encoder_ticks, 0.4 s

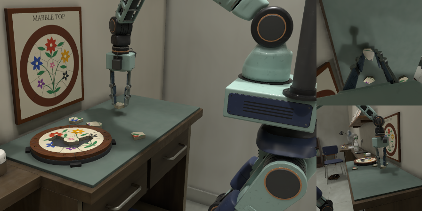R joints -8 53 -25 91 30 43 46, 569 -90 70, 1 0 -100, -97 -23 -1, 37. Torso joints 368. Base. Camera -116 1009 468, 41 -86 -31, -90 -44 4
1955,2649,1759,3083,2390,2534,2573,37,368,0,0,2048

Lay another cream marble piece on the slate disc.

1954,2646,1756,3082,2388,2540,2575,31,368,0,0,2048
